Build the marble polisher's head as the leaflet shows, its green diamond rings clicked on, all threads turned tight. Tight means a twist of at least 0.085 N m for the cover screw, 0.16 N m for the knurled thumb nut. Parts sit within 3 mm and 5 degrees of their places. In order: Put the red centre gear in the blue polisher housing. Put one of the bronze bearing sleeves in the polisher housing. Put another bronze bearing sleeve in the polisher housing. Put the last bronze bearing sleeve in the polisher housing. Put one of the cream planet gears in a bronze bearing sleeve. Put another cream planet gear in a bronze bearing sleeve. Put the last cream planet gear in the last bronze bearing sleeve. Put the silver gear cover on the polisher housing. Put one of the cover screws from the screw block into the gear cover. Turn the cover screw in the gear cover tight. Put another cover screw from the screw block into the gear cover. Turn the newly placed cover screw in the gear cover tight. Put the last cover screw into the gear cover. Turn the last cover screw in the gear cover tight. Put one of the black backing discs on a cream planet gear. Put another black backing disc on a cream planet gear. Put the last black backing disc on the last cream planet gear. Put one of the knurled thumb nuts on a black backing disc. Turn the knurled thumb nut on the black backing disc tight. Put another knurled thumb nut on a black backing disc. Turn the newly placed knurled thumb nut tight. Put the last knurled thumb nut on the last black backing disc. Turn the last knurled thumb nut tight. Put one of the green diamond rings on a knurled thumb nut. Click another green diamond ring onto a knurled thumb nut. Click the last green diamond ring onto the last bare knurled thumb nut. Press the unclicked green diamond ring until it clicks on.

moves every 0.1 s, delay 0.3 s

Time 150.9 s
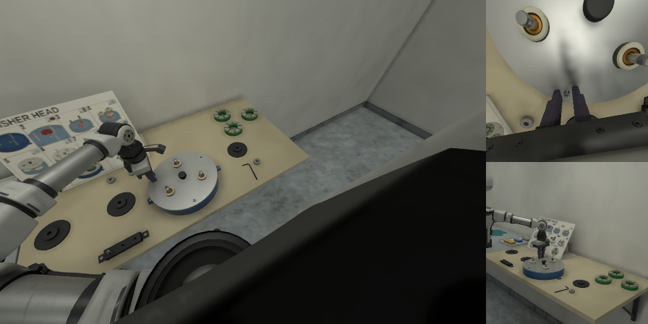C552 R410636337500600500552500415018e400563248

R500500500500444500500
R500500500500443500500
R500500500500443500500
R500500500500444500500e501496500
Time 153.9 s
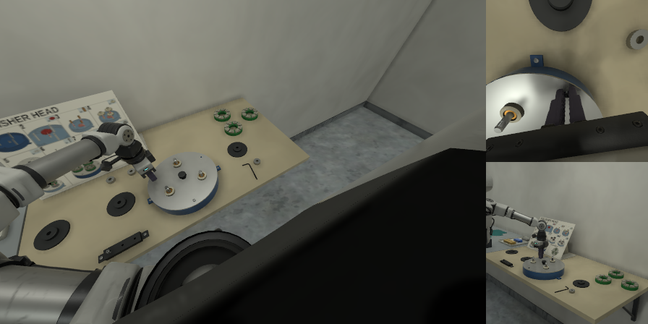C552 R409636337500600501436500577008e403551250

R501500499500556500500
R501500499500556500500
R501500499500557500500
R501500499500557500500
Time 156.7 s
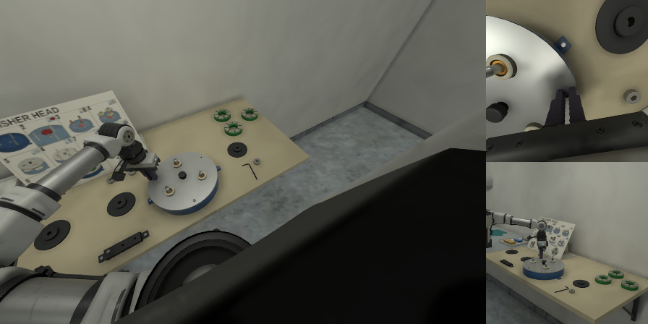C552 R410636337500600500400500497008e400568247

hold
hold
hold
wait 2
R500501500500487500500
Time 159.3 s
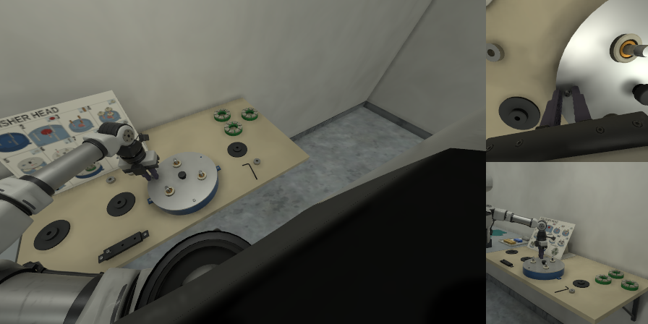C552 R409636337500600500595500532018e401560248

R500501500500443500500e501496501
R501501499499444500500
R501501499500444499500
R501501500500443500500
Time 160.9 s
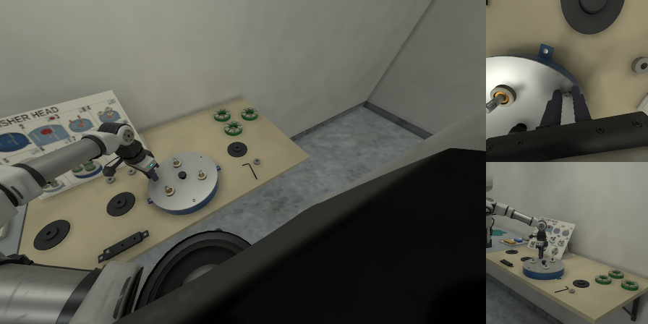C552 R410636337500600500409500542018e404549251

hold
R500501500500513500500
R500501500500535500500
R500501500500551500500
R501501500500557500500
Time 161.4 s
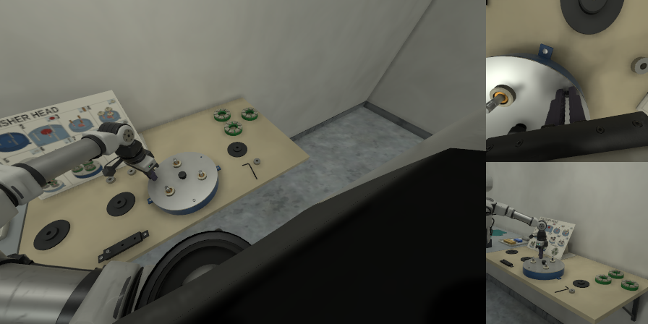C552 R409636337500600500409500542008e404549251

R501501500500557500500e496514496
R501501500500557500500
R501501500500558500500
R501501499500558499500
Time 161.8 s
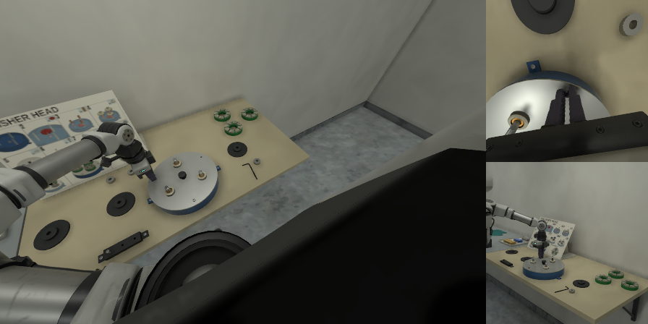C552 R409636337500600500452500588008e403552250

R501501499500557499500
R501501499500557500500
R501501499500558500500
R501501499500558499500
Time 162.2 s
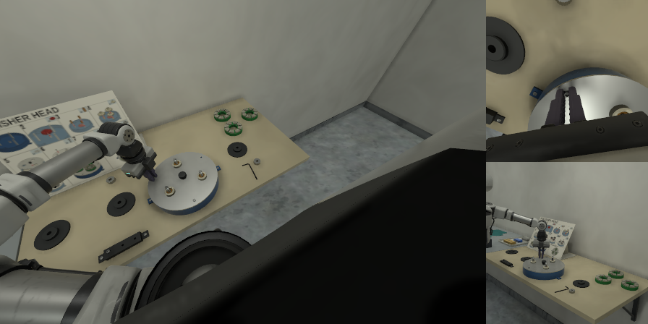C552 R409636337500600500532500595008e402556249

R500501499500557500500
R500501499500557500500
R500501499499558500500
R500501499499558500500e499508500
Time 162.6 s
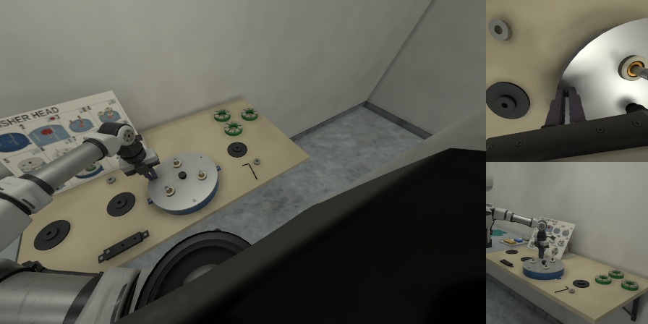C552 R409636337500600500592500540008e401559249

R500501499500558500500
R500501499500558500500
R500501500500558500500
R501501500500557500500
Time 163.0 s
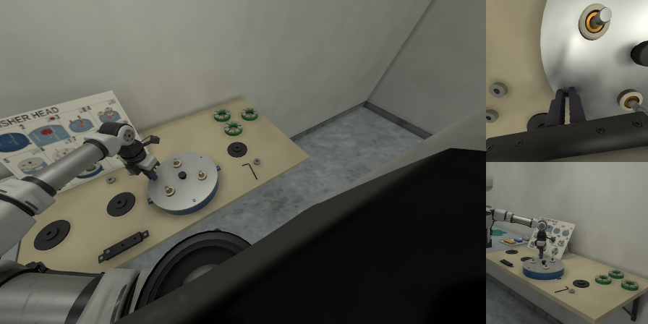C552 R409636337500600500592500460009e401562248

R500501500500557500500
R500501500500558500500
R500501500500558501500
R500500500500558501500
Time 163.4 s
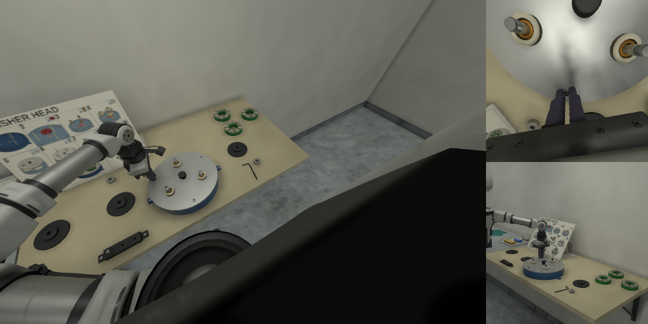C552 R409636337500600500533500406008e400564248

R500501500500558500500e499508498
R500501500500557500500
R500500500500556500500
R500500500500557500500
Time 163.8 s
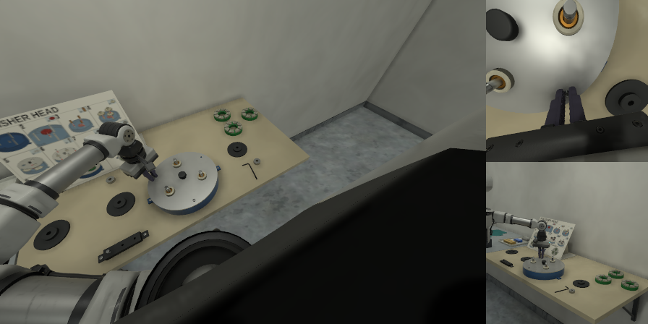C552 R410636337499600500452500412009e400565247

R500500500500545500500
R500500500500523500500
hold
hold
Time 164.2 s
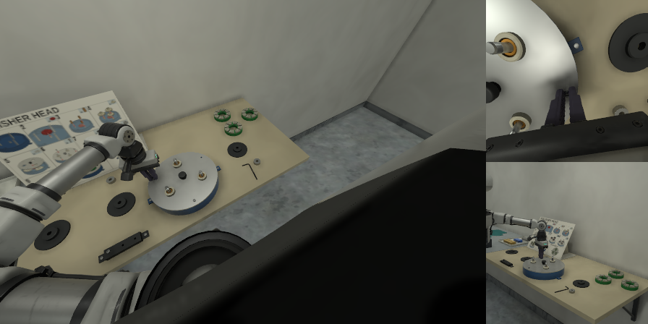C552 R410636337500600500403500476009e400568247

R500500501500500500510
hold
hold
hold
hold
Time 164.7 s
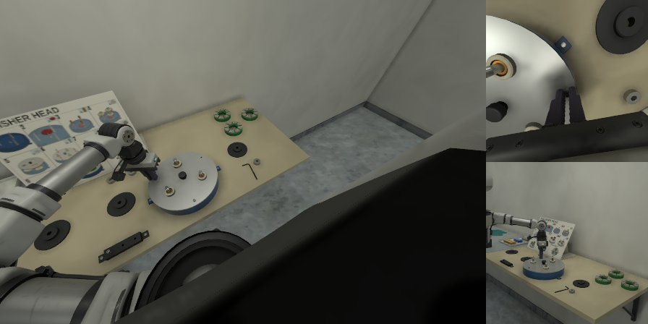C552 R410636337500600500400500496008e400568247

hold
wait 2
R498489493500493500500
R496478485500486500514
R493480475500476500500
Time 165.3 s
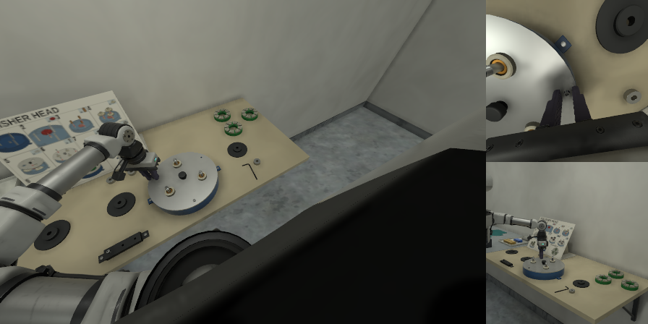C552 R410636337500600500400500496018e400568247

R491490467500468500500
R489498464500463500500
R489501463500463500500
R490503463500463500500
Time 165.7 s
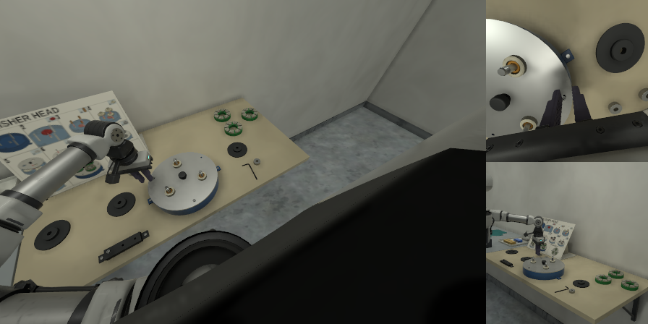C552 R407630330500600500405500470018e400564241

R490504463500463500500
R490505463500463499500
R490505463500463499500
R490505463499463500500
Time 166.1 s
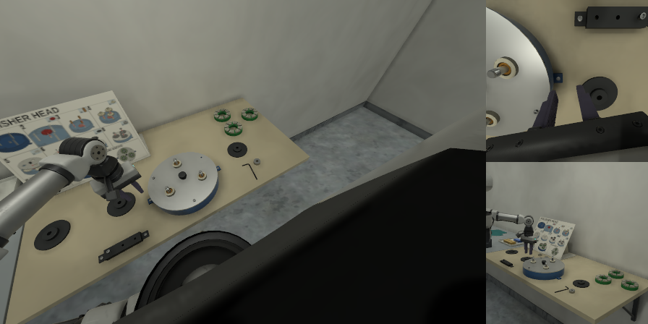C552 R403630314499600501434500425032e403562225

R490505463499463500500
R489505463500463500500
R489506463500463500500e517503469
R490508464500463500500e517504472
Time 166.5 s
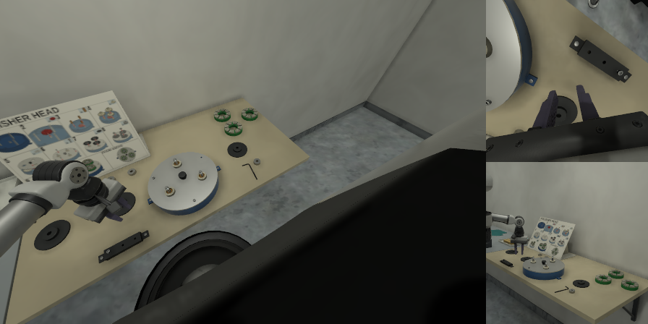C552 R398632298499600500483500401032e408560210

R490509465500464500500e518501473
R492509470500470500500
R494510477500477500500
R496510486500486500500
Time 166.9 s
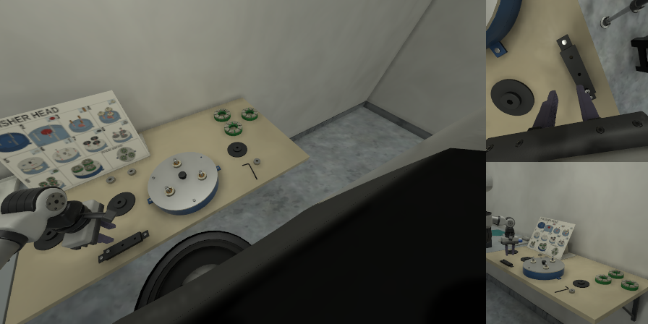C552 R394635282499600500537500407032e416560197

R498508492500493500500
R499505497
hold
hold
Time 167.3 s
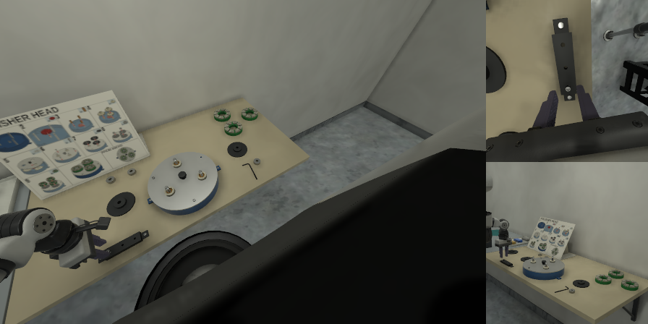C552 R391639274499600500563500422032e421561190

hold
R501506501
R501512501
R500512501
R500508500
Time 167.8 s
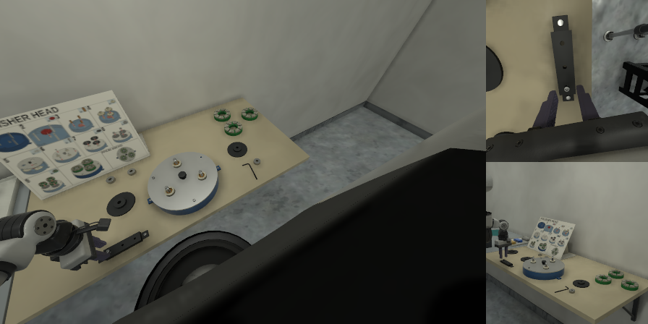C552 R391640273499600500564500423032e421562189

R500504500
hold
hold
R500500500500499500467
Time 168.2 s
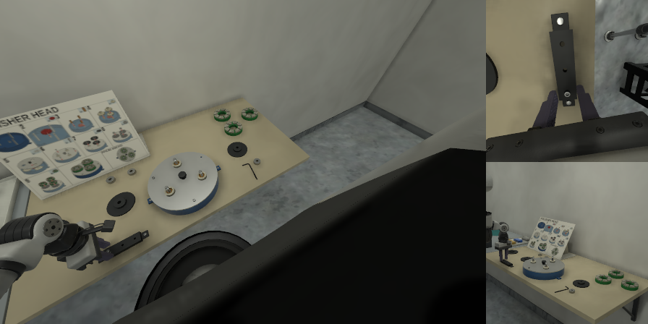C552 R391644273499600500563500423032e420564190

hold
hold
hold
hold
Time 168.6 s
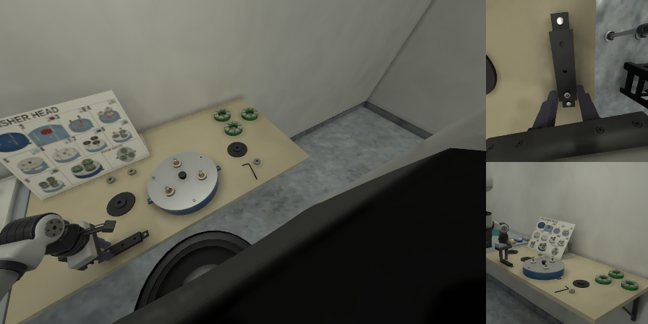C552 R391644273499600500564500423032e420564190

hold
hold
hold
hold
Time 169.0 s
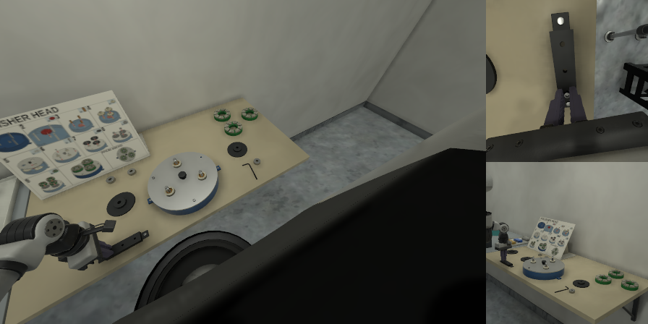C552 R391645273499600500564500423009e420564190

hold
R500491500
R500481501500499500500
R502473510500493500500
R505471522500485499500
R508477535499476499500
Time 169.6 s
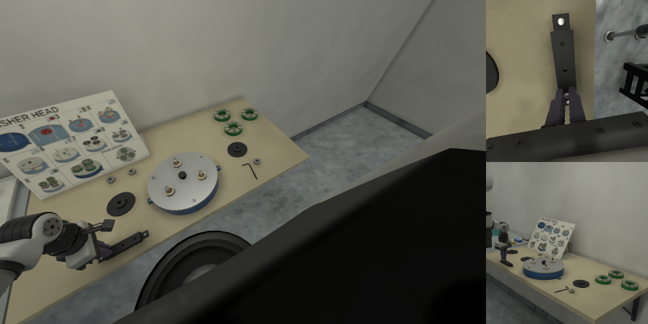C552 R391642273499600500564500423008e421563190

R511485545500469500500
R514491549500466500500
R517493549500464500500
R521494548500463500500
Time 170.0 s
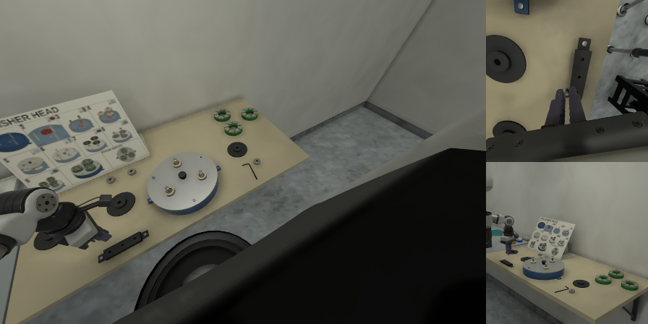C552 R394631285500600499582500443008e417557196

R524494546501463500500
R528494544501464500500
R529494543500464500500
R531494542500464500500
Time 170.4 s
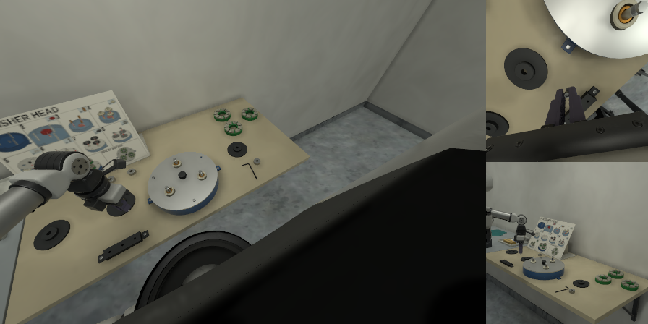C552 R402628305500600499600500492008e408553215

R533494541500463500500
R534494539501464500500
R535494539501464500500e498500542
R535494538500464500500e498508543
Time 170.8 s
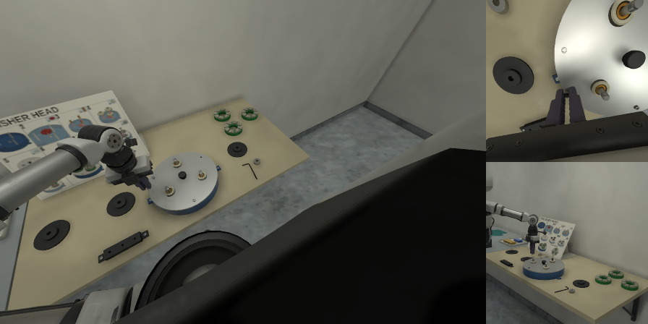C552 R415626324500600499590500544008e405548233

R536494538500464500500e502503544
R536494538500465500500e508494546
R536495538500465500500e511494546
R535499538500464500500e510507547
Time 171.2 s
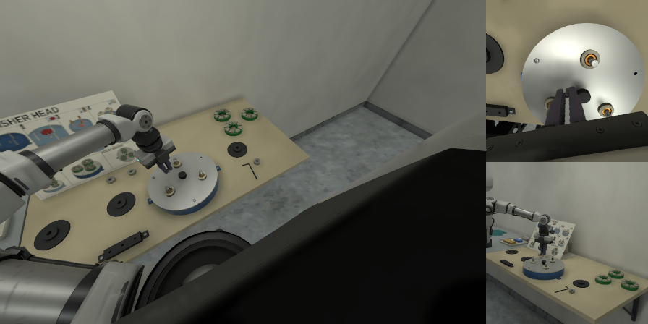C552 R430623340500600499555500583008e404547252

R534503537501465500500e510511543
R528510530501472500500
R520515520500481500500
R510514511500489500500
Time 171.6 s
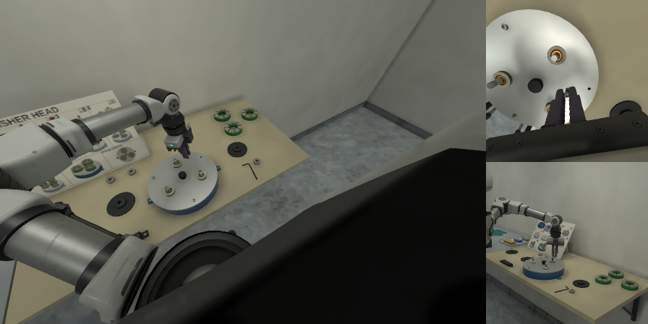C552 R446622356500600499507501600008e408547272

R503510505
R500506501
hold
hold
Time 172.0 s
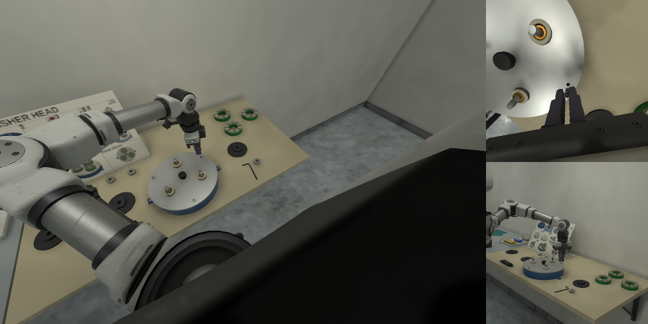C552 R453627364500600500482500598008e412550285

hold
R501501500
R501504500
R501508500
R500510500
R500511500
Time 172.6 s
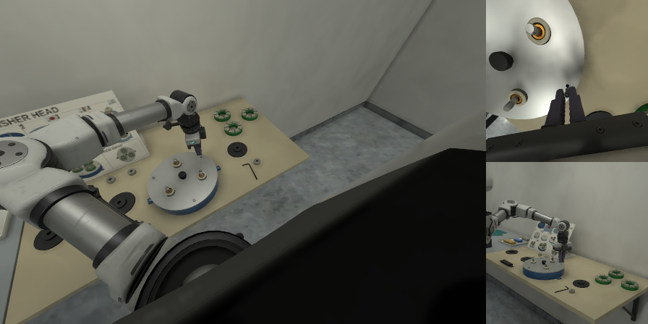C552 R453628364500600500482500598008e412551285

R499510500
hold
R500501500
hold
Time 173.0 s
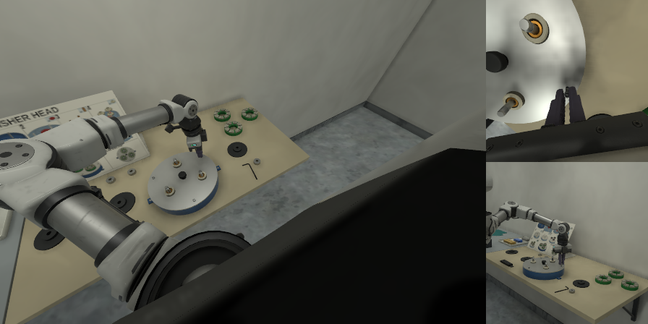C552 R453632364500600500482500598008e412553286

hold
R500504500
R500507500500503500500
R500505500500522500500
R500502500500542500500
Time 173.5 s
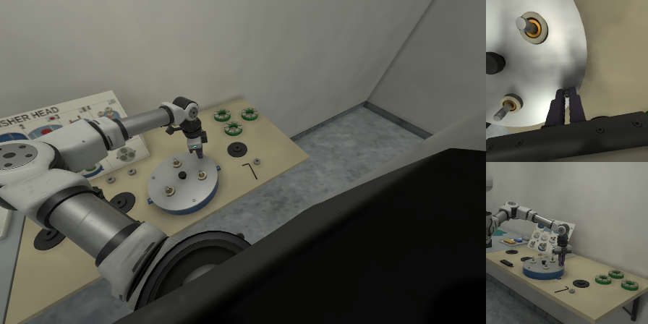C552 R453634364500600500482500598008e412553286

R500502500500553500500
R500502500500555500500
R500502500500555499500
R500502500500555499500
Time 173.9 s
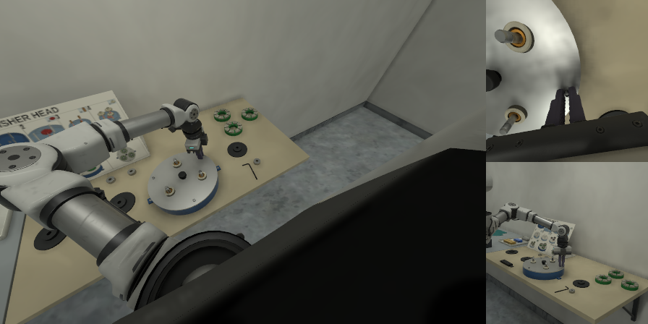C552 R453635364500600500512500599008e411555286

R500502500500556500500
R500502500500556500500
R500502500500555500500
R500502500500555500500e498512500
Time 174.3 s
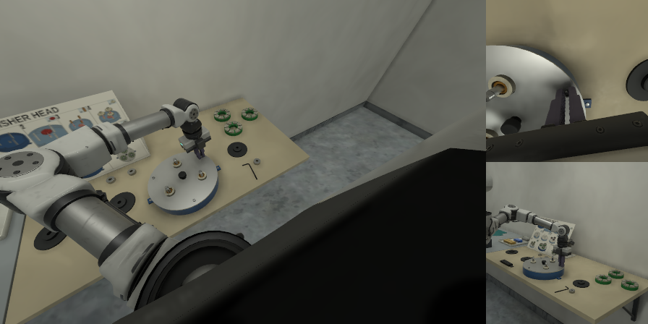C552 R453635364500600500580500560008e411558286

R500502500500556500500
R500502500500556500500
R500502500500555500500
R500502500500555500500
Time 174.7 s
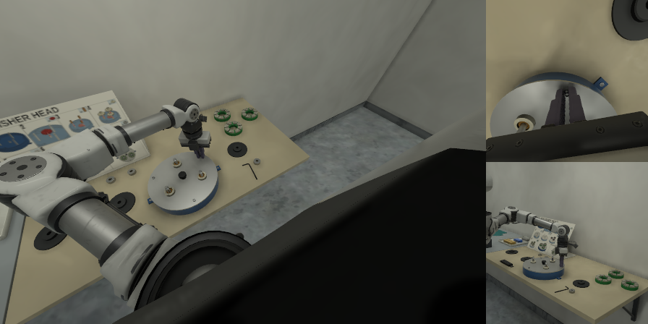C552 R453635364500600499599500484008e410562286

R500502500500555500500
R500502500500556500500
R500502500500556500500
R500502500500555500500
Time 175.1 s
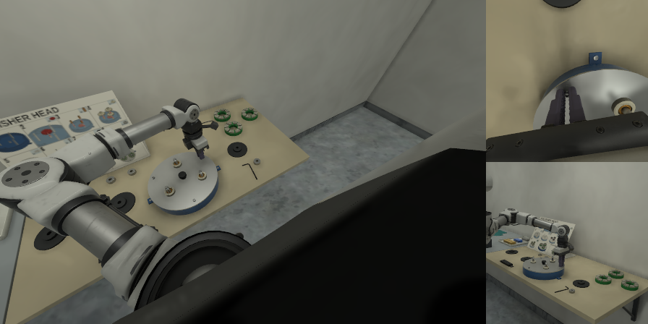C552 R453635364499600500557500418008e409564286

R500502500500555500500
R500502500500555500500
R500502500500556500500
R500502500500556500500
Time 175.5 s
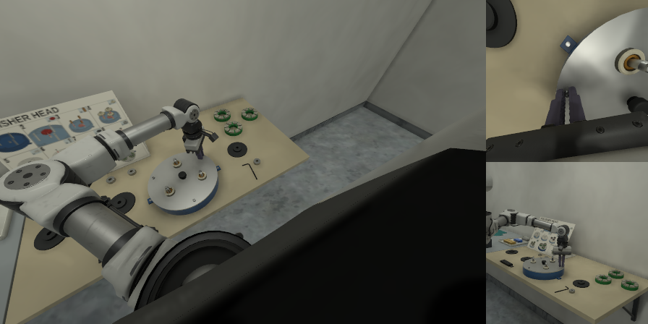C552 R453635364499600500480500402008e409565285

R500502500500555500500
R500502500500555500500
R500502500500556500500e499506499
R500502500500552500500
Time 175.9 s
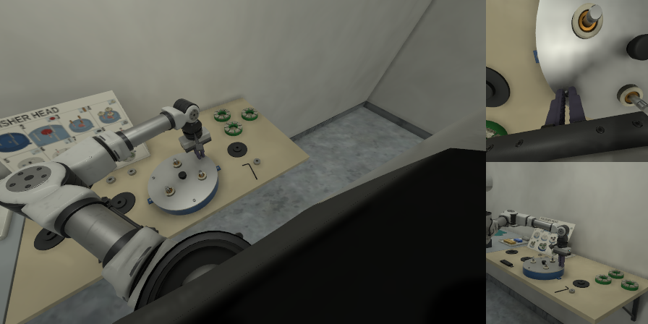C552 R453635364500600500415500447008e409567285

R500502500500533500500
hold
hold
hold
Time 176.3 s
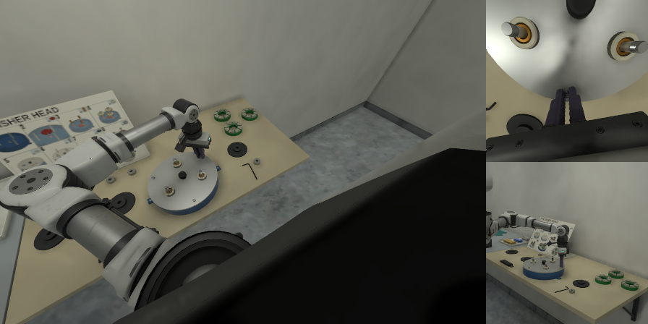C552 R453635364500600500403500523008e409568285

R500502500500500500510
hold
hold
hold
R500499500500488500500
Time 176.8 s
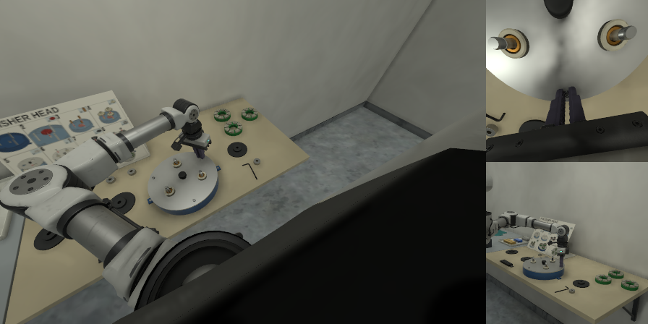C552 R453635364500600500406500533008e409568285

R500499500500466500500
R500499500500450500500
R500500500500445500500
R500500500500444500500
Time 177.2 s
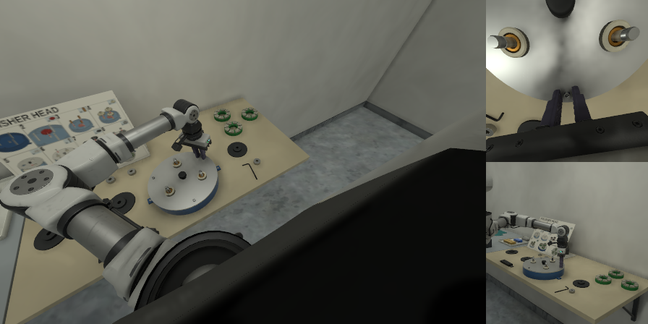C552 R453636364500600500404500527018e409568285

R500500500500444500500
R500500500500444500500e500500500
R500500500500444500500
R500500500500444500500
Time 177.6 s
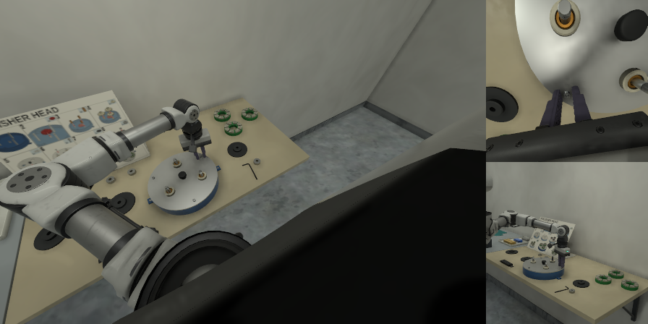C552 R453636364500600500412500452018e409567285

R500500500500444500500
R500500500500444500500
R500500500500444499500
R500500500500444499500
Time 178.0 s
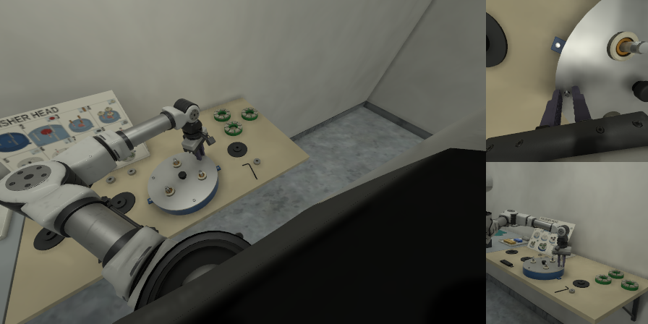C552 R453636364499600500475500403018e409566285

R500500500500444500500
R500500500500444500500
R500500500500444500500
R500500500500444500500
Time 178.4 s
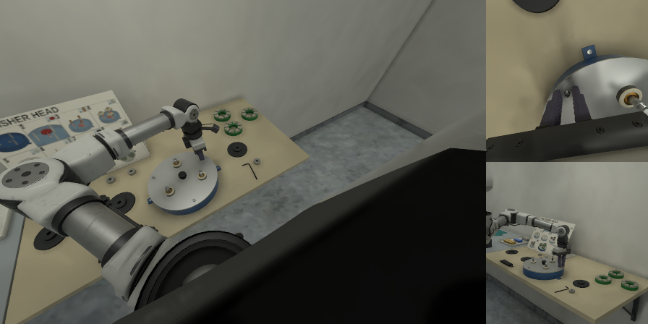C552 R453636364500600500554500416018e409564285

R501500500500444500500
R500500500500444500500
R500500500500444500500
R500500500500444500500
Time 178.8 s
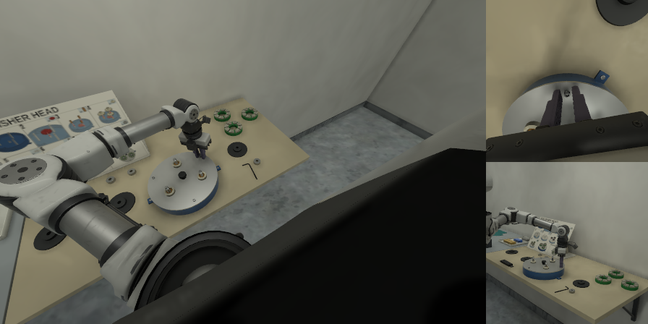C552 R453636364500600500599500483018e410561286

R500500500500444500500
R500500500500444500500e501495500
R500500500500444500500
R500500500500444500500
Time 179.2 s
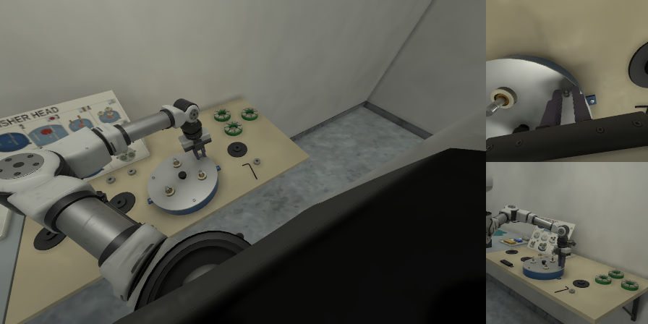C552 R453636364500600500579500561018e410558286

R500500500500444500500
R500500500500444500500
R500500500500444500500
R500500500500457500500
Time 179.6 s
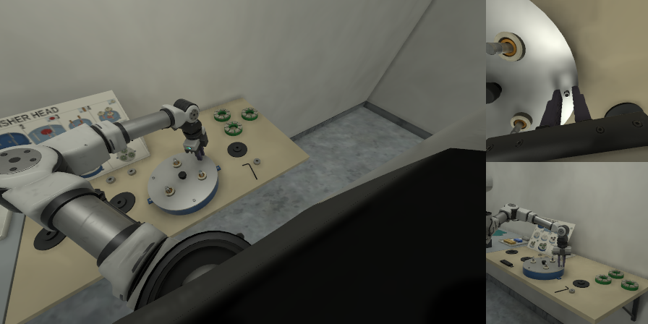C552 R453636364500600500509500600018e411556286

R500500500500479499500
hold
R500500500500499500500
R500500500500500500482
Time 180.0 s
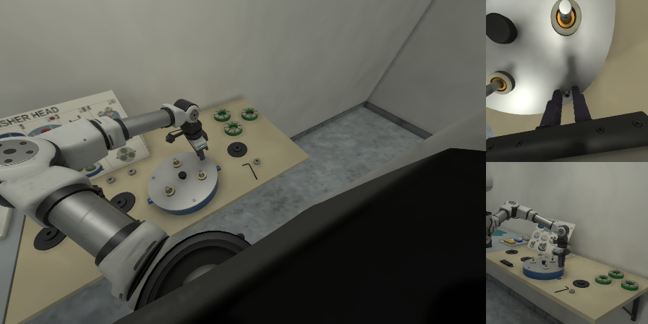C552 R453636364500600501438499579018e412552287

hold
hold
hold
hold
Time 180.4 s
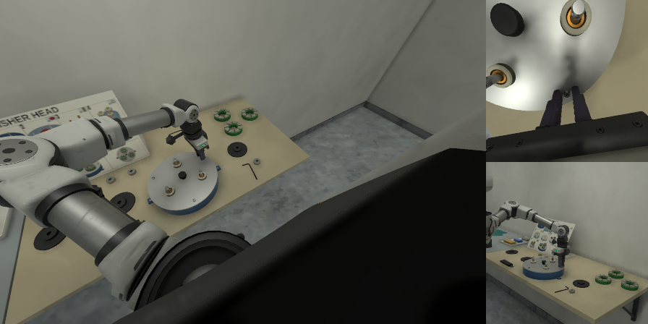C552 R453636364500600501434500575018e412552286

hold
R500500500500512500500
R500500500500534500500
R500500500500550500500
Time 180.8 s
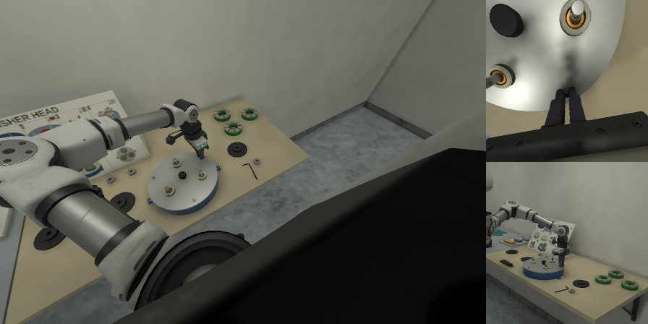C552 R453636364501600501434500576008e412552286

R500500500500556500500
R500500500500557500500
R500500500501556500500e497511499
R500500500501556500500
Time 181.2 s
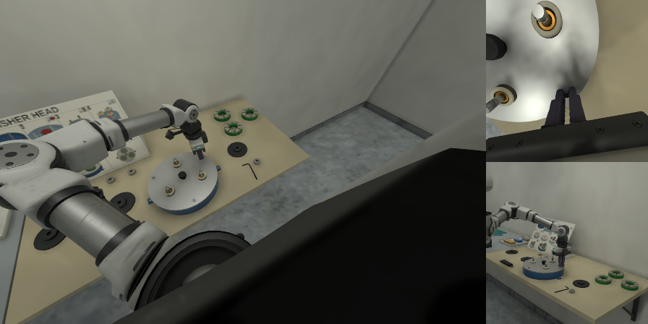C552 R453636364501600500472500596008e412554286

R500500500500556500500
R500500500500556500500
R500500500501556500500
R500500500501557500500
